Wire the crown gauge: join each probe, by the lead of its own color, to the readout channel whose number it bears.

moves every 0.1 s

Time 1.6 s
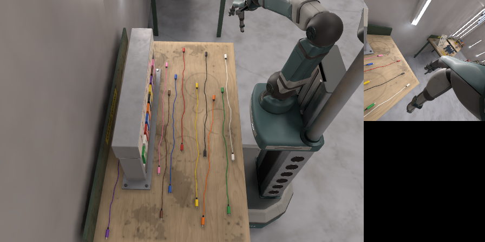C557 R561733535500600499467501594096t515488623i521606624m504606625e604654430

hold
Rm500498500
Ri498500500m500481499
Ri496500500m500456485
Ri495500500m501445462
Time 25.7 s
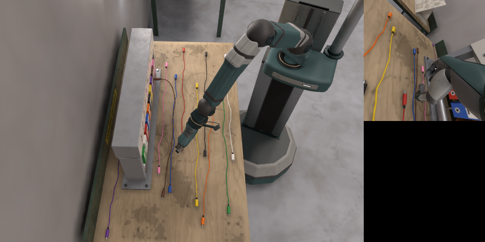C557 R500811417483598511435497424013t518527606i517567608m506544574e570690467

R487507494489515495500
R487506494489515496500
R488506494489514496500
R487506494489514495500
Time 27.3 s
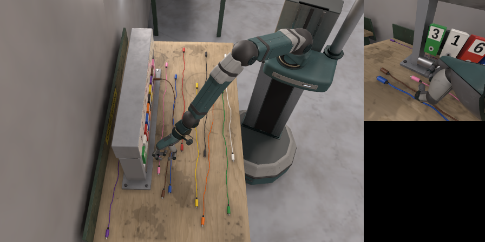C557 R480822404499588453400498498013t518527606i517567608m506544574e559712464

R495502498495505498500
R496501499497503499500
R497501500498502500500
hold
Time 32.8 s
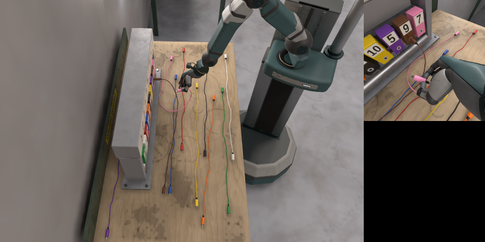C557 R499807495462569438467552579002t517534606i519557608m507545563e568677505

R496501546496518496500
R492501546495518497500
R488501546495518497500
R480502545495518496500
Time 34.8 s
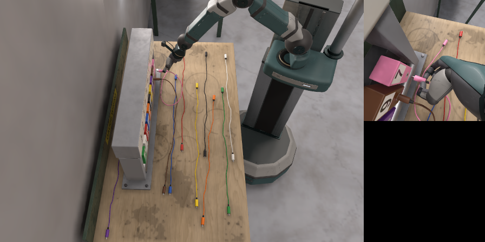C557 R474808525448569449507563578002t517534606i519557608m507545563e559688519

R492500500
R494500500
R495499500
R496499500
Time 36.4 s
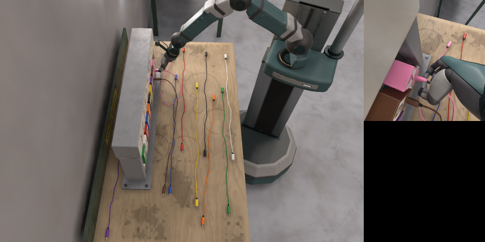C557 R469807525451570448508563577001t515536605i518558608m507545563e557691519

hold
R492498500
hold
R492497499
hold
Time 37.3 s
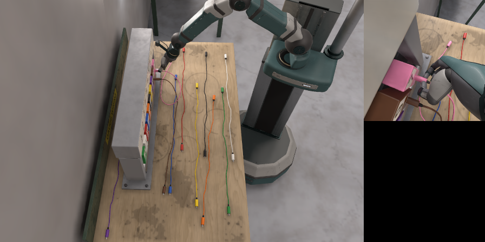C557 R469808525450570448508563577001t516535605i518557608m507545563e557691519

hold
hold
hold
Rt501511494i502488493
R500500500t499500500i500499500
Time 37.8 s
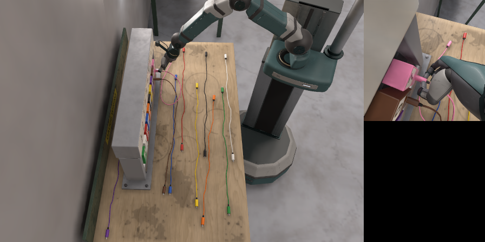C557 R469808525451570448508563577001t517535606i518557608m507545563e557691518

Rt500498500i500502500
Rt501496501i500504500
R500500500t500491500i499509499m500499503
R501499501t501491501i499509499m500499506
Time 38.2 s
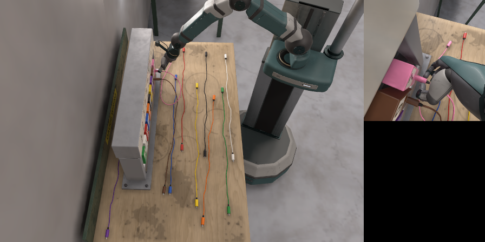C557 R469808525451570448508563577011t517528606i518565608m507544564e557691518

R503496502t500496500i499505499
R505494504500501500500t501500500m500500506
R508491507500502500500t500502500i500499500m500500506
R511487510501501501500
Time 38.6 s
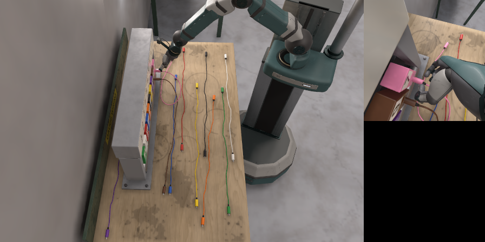C557 R472805527450570449509563577014t517527606i517567608m507543572e559688519

R516482508503496503500
R519481504506491506500
R522484498507489507500
R522487493507488506500
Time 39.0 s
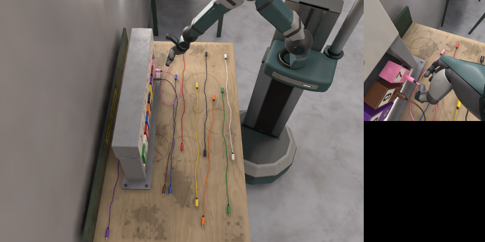C557 R480797528450570448494556582013t517527607i517567608m507544574e566680520

R522490490507488506500
R521493489507488506500
R518495489506490505500
R514496491505492504500
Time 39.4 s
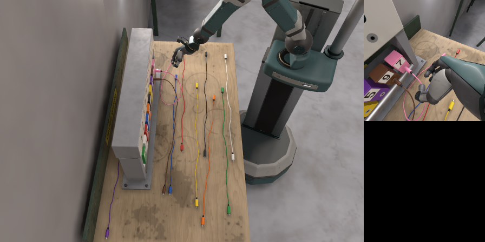C557 R489795524453571447476547585013t517527607i517567608m507544574e572674518

R508498494
hold
hold
hold
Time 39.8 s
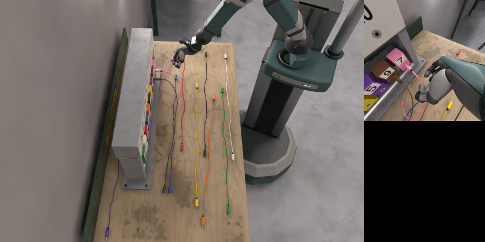C557 R490794523454571447474546585013t517527607i517567608m507544574e574672517

hold
B501500501
B510500509
B524500523
R499501497501499500500 B535501535
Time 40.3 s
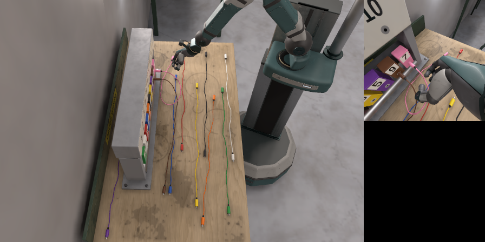C557 R489794519454571446472546584013t517527607i517567608m507544574e572672511

B536501536
B525501525
hold
R501499504
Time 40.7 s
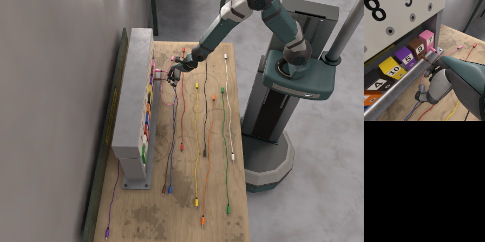C557 R485794493460572443464545582013t517527607i517567608m507544574e569673497

hold
hold
hold
hold
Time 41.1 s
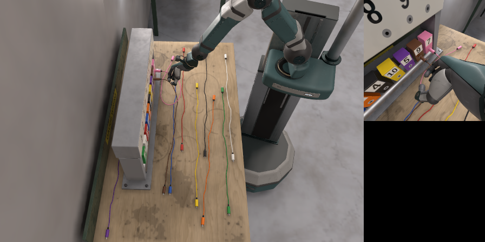C557 R485794494459572443465545582013t517527607i517567608m507544574e569673497

hold
hold
R506503490501496501500
R513507480503492502500
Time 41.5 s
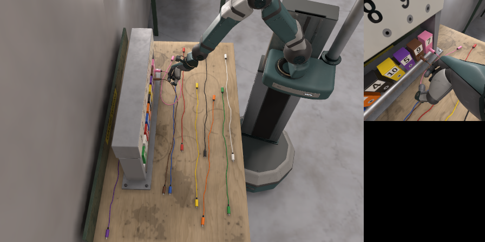C557 R485794494460572443464545582013t517527607i517567608m507544574e569672497

R520512469504488503500
R524515461505485504500
R526516457505483505500
R526516456505483505500
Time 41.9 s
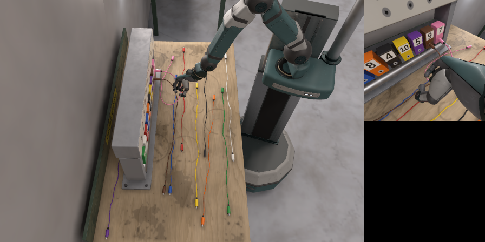C557 R496801479468574440444536575013t517527607i517567608m507544574e568673491

R526516456505483505500
R525516457505482505500
R525515457505482506500
R525515458504483506500
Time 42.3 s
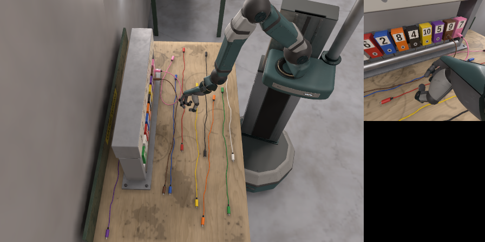C557 R507807461478576439424526560013t517527607i517567608m507544574e565677482

R525515458504483506500
R525515458504483505500
R524514459504483506500
R524514459504483506500
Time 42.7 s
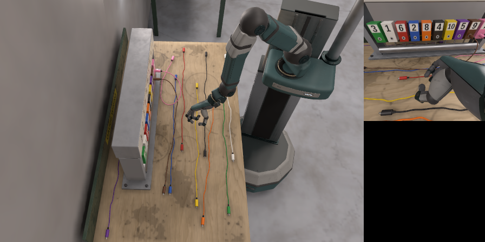C557 R517814445487579440410515540013t517527607i517567608m507544574e562683471

R525514459504483506500
R524514460503483506500
R522513464503485506500
R519510469502487505500
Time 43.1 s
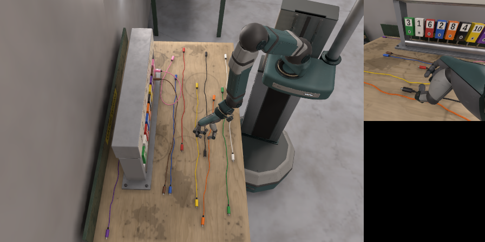C557 R527820429494581442402505517013t517527607i517567608m507544574e562690459

R514507477501490504500
R510505484501493503500
R507504489500496502500
R505503492500497501500
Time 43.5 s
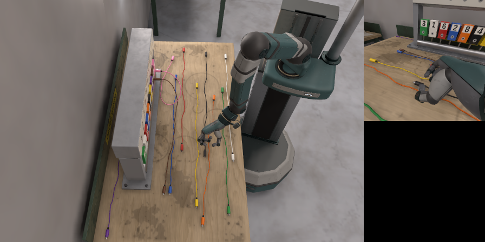C557 R532822422496582443400500506013t517527607i517567608m507544574e563693453

hold
hold
hold
R491511497502500500500
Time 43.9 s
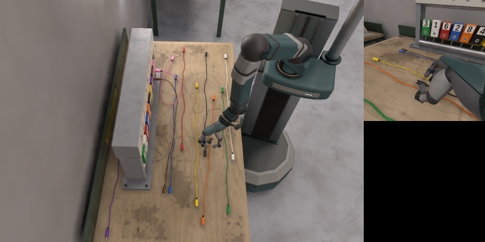C557 R532823421497582443400500505013t517527607i517567608m507544574e563693452

R484521495503499500500
R485525496
R491522499501500500500t501504500i501495500
R497517500
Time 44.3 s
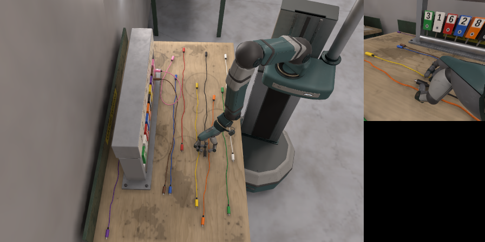C557 R527832419498584445400500504012t517528607i517566608m507544574e559702451

R499512500i500495500
R499506500t500502500i500495500
R500503501t499499500i500495500
Rt499497500i501495500
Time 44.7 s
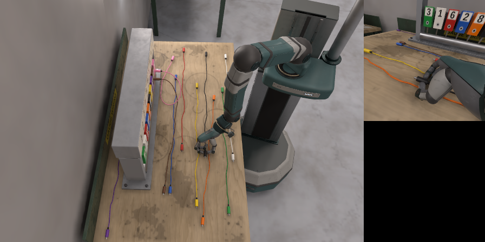C557 R527835419498584445400500504005t519531606i518559608m507544574e558705450

R499503500i501495500
Ri500495500
R500503501t499500501i500499499
Rt499503500i501498498m500500499
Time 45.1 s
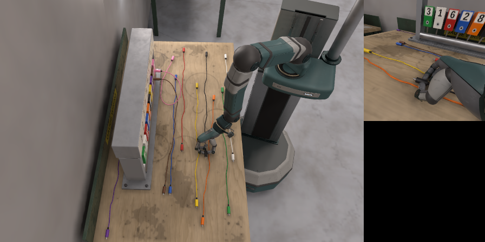C557 R527835419498584445400500504005t519530605i519555608m507544574e558705450

Rt499506500i501495497m500500497
Rt499506499i501494497
Rt498506499m500500497
R499502499i501493497m500500497
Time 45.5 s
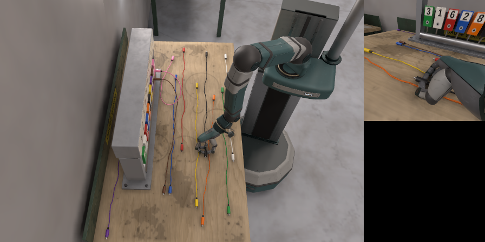C557 R527835419498584445400500504002t520533606i519556608m507544571e558705450

R498498499t498505498m500500497
R497493498m500500497
R491492493
R486493489t500505497i502492496m500500497
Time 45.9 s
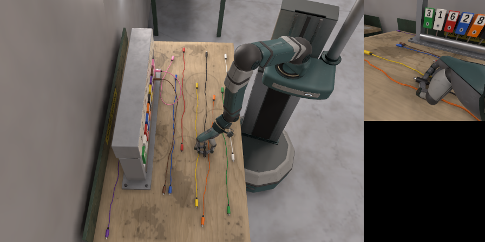C557 R525833418498584445400500504002t518533607i518556609m507544567e559703450

R482496487
R483499487m500500497
R488504491m500501498
R493508495t500504498i501494497
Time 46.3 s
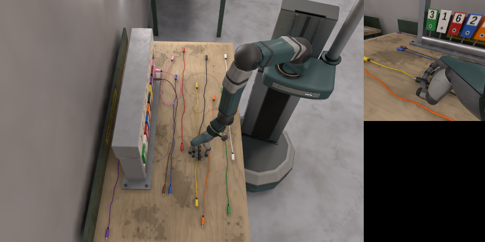C557 R519833413498584445400500504002t519533607i520556609m507544564e559704450

R497508498t500501499i500498499m500500501
R499505500t500499500i500501500
Rt499496501i499503500
R500501501t499495501i499505500
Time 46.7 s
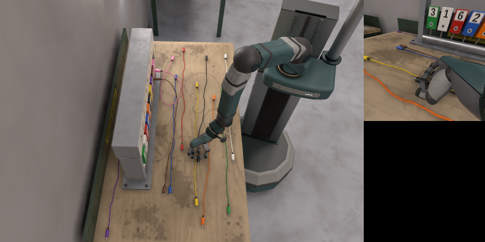C557 R518835412498584445400500504004t519531607i520557608m507544565e558706450

R500501500t499494500i499510500m500499504
R500502500t499497499i498510500m500500506
Rt499506499i499497500m499500509
R500502500t499506499i499497501
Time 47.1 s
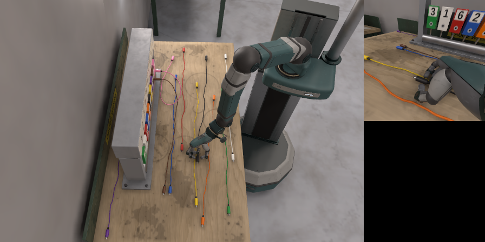C557 R518835412498583445400500504011t518528607i518563607m507543571e558706450

Ri500496501
Rt500503500i499502501m500500501
hold
Rt500503500
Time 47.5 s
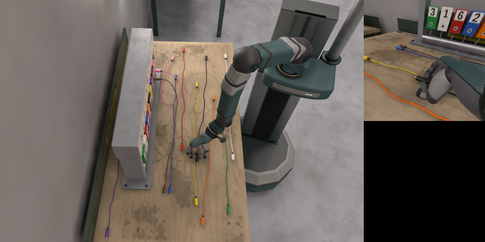C557 R517835412497583445400499504004t517533607i518561607m506543574e558706450

Rt500501500
Rt500500499i500498500
Rt501502498i501496499m500500497
Rt501504497i501494498
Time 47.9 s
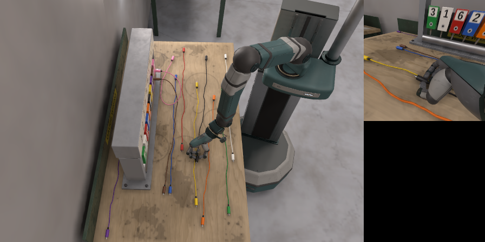C557 R517835412497583445400499504003t518534606i518561607m506543573e558706450

Rm500500497
R501502500t500504498m500500497
Rm500500497
Rm500500497
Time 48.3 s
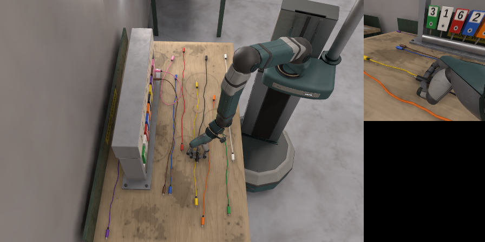C557 R517835412497583445400500504001t518535605i519559606m506544569e558706450

Rm500500497
Rm500500497
hold
Rt501505498i501494498m500500497
R501499500t501509496i502491496m500501498
R501495500t501510496m500501498
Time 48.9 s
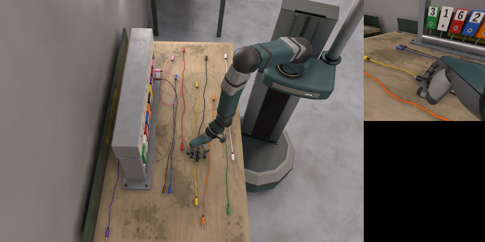C557 R517835412498584445400500504001t518535605i519559607m506544564e558706450

R501489500499501499500i501490496m500501499
R500484501498502499500i501490495
R499482504497505496500t501510495
R496482508496508494500
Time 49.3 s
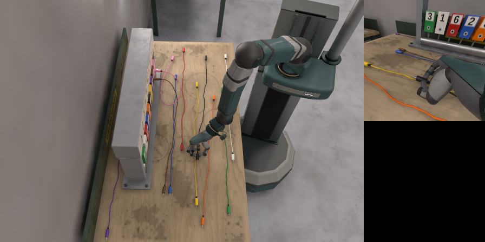C557 R518830413497583444400501506001t518536606i518559607m506545563e560700451

R492483514495511492500
R488485519495513492500
R487488522494515491500
R487490523494515491500
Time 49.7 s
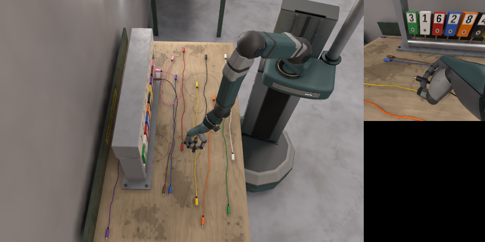C557 R513823420496578437405516525001t517536606i518559607m506545563e560693457

R487492523494516492500
R487493524494516492500
R487493524494516493500
R487493525494516493500
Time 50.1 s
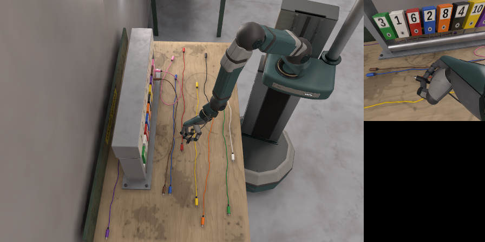C557 R508819429490572432415530544001t517536606i518559607m506545563e560690464

R487493525494516493500
R488493524494516493500
R488494524494516493500
R487494525494516493500
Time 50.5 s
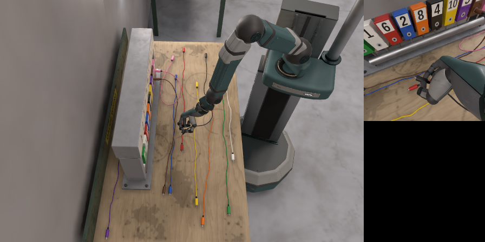C557 R502816439480567429432543559001t517536606i518559607m506545563e560687470

R487494525494516494500
R487494524494516494500
R488493524494516494500
R488493524494516494500
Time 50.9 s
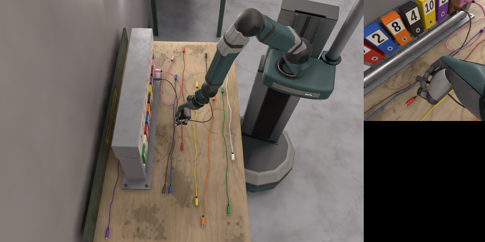C557 R497813449469563429451554569001t517536606i518559607m506545563e560684475

R487493525494516494500
R486493524494516494500
R485493524494517494500
R484493523494517494500
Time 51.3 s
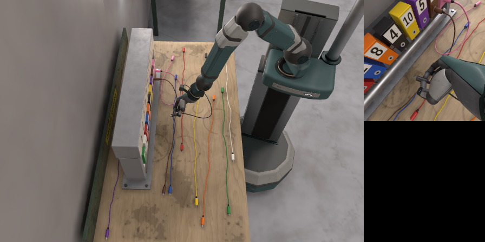C557 R490810459458560432474564573001t517536606i518559607m506545563e560682480

R482493522494516494500
R481493521495516495500
R480495515496513496500
R480497509497509497500
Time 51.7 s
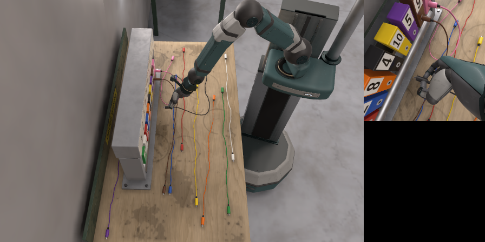C557 R483808466448559438494570571001t517536606i518559607m506545563e559682484

R482498504499505498500
R486499502
R493500501
hold
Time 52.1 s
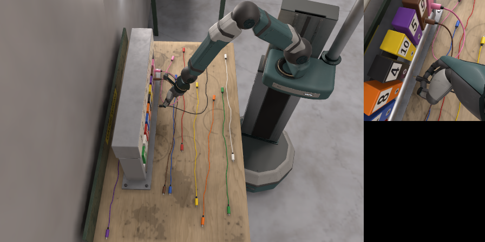C557 R476807468446559440500571570001t517536606i518559607m506545563e558685484

hold
R494501501499503500500
R487502502498505500500
R486502502
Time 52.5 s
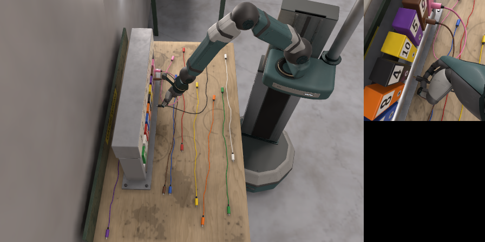C557 R473807468444558441502573569001t517536606i518559607m506545563e556686484

R488501501
R491499500
R493499500
R495500501
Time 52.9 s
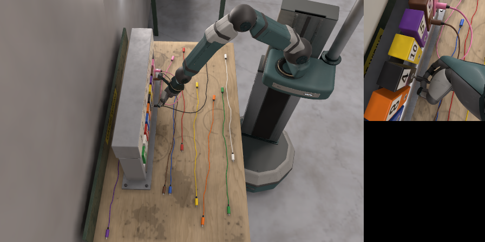C557 R469808468444558441503573569001t517536606i518559607m506545563e555688485

R496500501
R497500500
R496500500
hold
